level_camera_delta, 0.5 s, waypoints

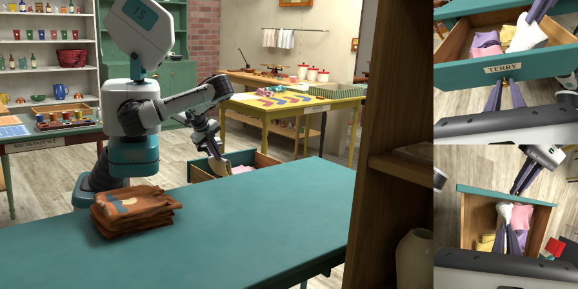R 19 571 1703, 42 86 28, 72 -50 49, 6. L 32 675 1844, 42 64 -64, -83 -1 -55, 21. Base. Camera 1350, 1 29 96, 100 -2 0

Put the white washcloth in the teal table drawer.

R468540478488500519497 L501500501500499500479 B500500500
